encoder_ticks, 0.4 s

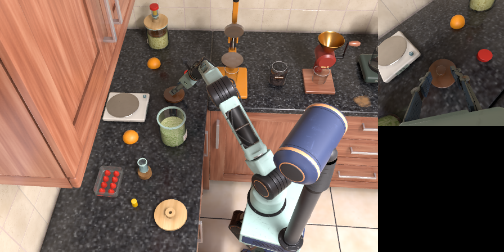R joints 34 48 -27 80 -112 -40 -79, 561 -502 73, 57 -18 -80, -30 -95 -1, 58. Torso joints 378. Base. Camera 66 735 1445, 21 -58 -78, -96 -29 -4
2433,2597,1741,2960,777,1592,1150,58,378,0,0,2048

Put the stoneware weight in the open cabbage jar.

2437,2641,1752,2922,792,1606,1151,58,378,0,0,2048
